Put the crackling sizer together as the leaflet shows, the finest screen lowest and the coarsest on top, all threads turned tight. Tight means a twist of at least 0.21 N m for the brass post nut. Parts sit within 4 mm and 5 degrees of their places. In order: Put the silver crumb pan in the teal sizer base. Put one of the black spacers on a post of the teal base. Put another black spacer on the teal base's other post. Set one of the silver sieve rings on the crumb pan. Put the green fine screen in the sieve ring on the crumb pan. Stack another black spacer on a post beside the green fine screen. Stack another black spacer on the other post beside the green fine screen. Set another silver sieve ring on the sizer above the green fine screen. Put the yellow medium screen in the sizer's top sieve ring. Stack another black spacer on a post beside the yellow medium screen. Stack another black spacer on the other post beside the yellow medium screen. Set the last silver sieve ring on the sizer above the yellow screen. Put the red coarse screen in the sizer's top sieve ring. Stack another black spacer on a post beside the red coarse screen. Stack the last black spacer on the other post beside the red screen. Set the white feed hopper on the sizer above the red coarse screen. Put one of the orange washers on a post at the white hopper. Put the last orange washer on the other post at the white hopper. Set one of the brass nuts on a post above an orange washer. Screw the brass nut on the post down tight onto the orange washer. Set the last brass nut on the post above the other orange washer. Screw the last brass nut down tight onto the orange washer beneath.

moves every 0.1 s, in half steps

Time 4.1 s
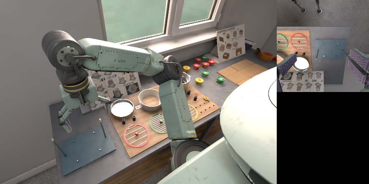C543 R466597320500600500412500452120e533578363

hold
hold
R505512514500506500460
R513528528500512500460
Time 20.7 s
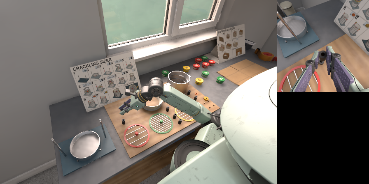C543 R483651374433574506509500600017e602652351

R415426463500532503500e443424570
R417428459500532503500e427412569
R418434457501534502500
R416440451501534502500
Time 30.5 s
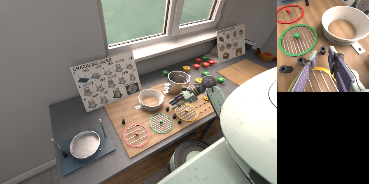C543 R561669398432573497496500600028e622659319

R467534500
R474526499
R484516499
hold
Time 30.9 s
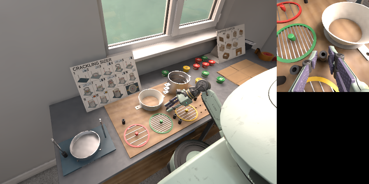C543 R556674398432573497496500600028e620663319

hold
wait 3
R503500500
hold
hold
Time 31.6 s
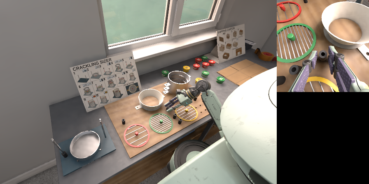C543 R556674398432573497496500600028e621663319

hold
R500500500502502499484
hold
R500500500500500500500
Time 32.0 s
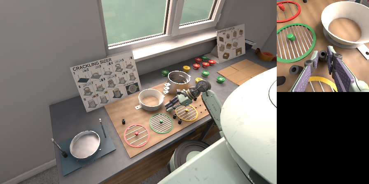C543 R556674398432574498497500600022e621663319

hold
hold
hold
hold
R500500500500500500490
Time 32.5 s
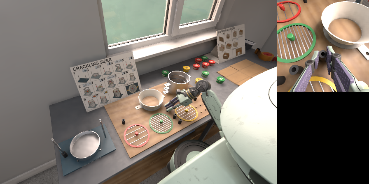C543 R556674398432573498497500600018e621663319

hold
hold
hold
hold
R500490500
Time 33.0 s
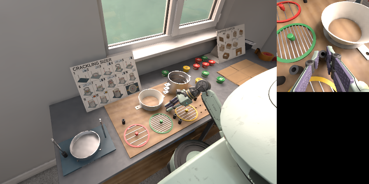C543 R556674398432573498497500600018e621663319

R500472500
R491456494500498500500
R476444488500496500500
R456438478500492500500
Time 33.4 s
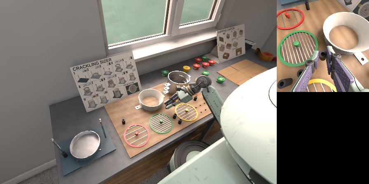C543 R553664396432574497495500600018e622659321

R434438465500488500500
R418444457500488500500
R408452454500488503500
R407458452500488503500
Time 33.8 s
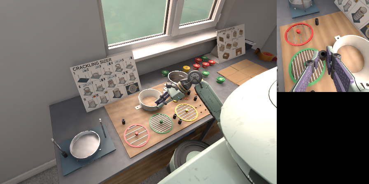C543 R535653387433574491486500599018e621654327

R406462451498488501500
R406462451498488501500
R404462452500488503500
R404462452500488503500
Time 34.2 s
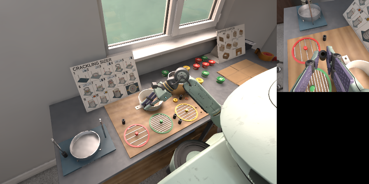C543 R515645377434574485478500597018e616649337

R404462452500488503500
R406462451500488500500
R406462451500490500500
R406462451500490503500
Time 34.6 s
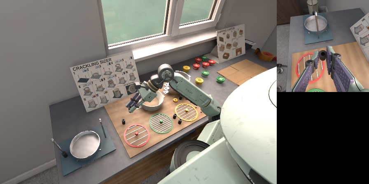C543 R495637366436574480470500595018e607640350

R404462452500488503500
R407464452500488503500
R410464453498490501500
R423468460500492503500
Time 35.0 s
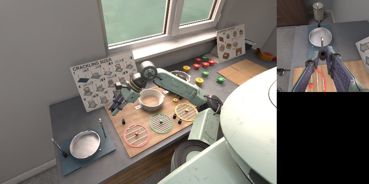C543 R476629356438574474462501592018e594631362

R444476472501494502500
R466486485501496502500
hold
R497500500
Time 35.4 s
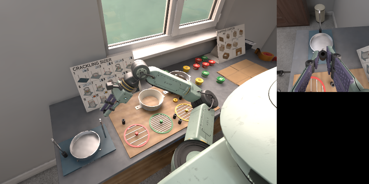C543 R470627353438573473460500592018e586626367

hold
hold
hold
R486500495
R472502489
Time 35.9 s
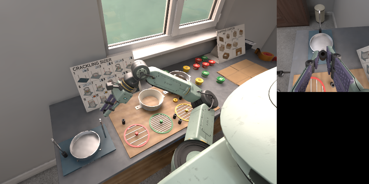C543 R469627353437573473460500592018e586626367

R465502484
R469504486
R481508492500500500500
R493514498
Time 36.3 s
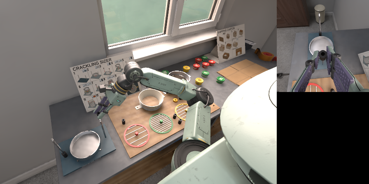C543 R463628350438573473460500591018e581624369

R500518500
R500522500
R500530500
R500542500
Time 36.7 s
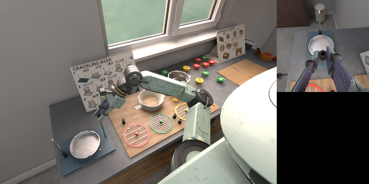C543 R462633350438573473460500591018e582627369

R500560500
R500576500
R500584500
R501584502
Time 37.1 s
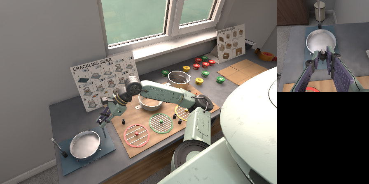C543 R462645350438573472459500591018e584636367

R501586502
R500584500
R500580500
R503572500
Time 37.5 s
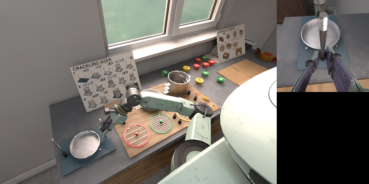C543 R462663350438573472459500591018e587646363

R503552500
R500532500
R500516500
R500506500
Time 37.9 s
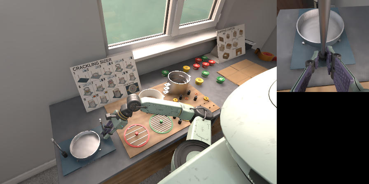C543 R462673350438573473459500591018e588651361

hold
hold
R500502500499500498510
R500502500499500498507
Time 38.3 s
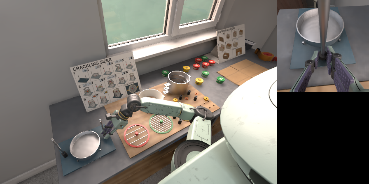C543 R462674350438574472460500591021e588651361

R500500500500500500500
hold
hold
hold
R507492502
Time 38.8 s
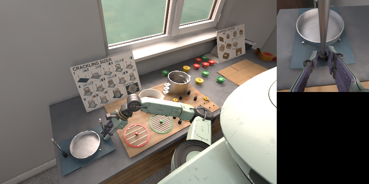C543 R462673350438573473460500591025e588651361

R518478507
R532466516
R545458524500500497500
R559456536502498493500
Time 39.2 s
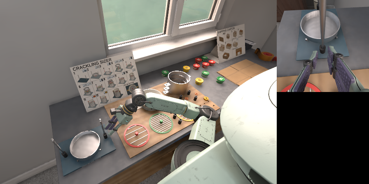C543 R470666354439574473460500591025e593647360

R574460549504498489500
R583466558505496486500
R589472563506496485500
R591476565506496485500
